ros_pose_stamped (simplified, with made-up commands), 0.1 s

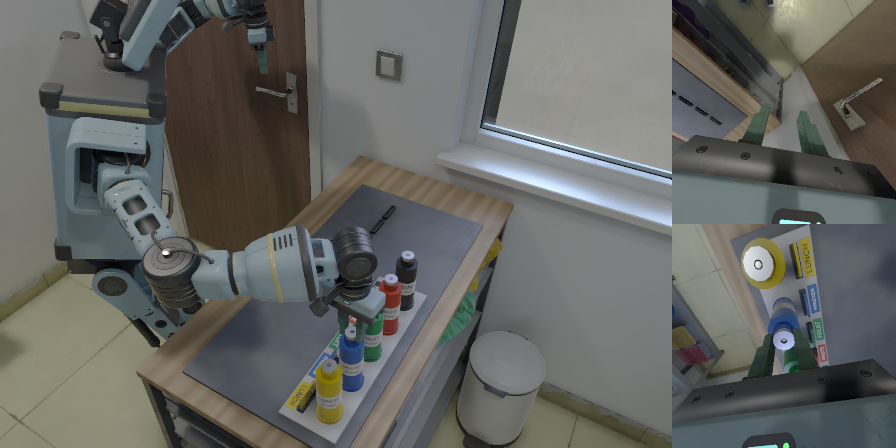R 437 -622 185, 0 0 -100, -67 74 0, 27. L 403 268 359, 9 -1 -100, 17 99 0, 39. Base. Camera 242 -1277 1025, 18 75 -64, 97 -24 0
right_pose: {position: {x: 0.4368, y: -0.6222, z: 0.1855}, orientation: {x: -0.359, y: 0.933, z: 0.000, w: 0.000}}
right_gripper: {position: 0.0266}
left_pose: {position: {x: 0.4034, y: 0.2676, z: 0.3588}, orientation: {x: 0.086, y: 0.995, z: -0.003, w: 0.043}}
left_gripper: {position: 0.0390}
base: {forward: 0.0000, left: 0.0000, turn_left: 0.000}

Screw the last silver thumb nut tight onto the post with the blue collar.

right_pose: {position: {x: 0.4370, y: -0.6212, z: 0.1835}, orientation: {x: -0.162, y: 0.987, z: 0.000, w: 0.000}}
right_gripper: {position: 0.0169}
left_pose: {position: {x: 0.4037, y: 0.2673, z: 0.3583}, orientation: {x: 0.086, y: 0.995, z: -0.003, w: 0.043}}
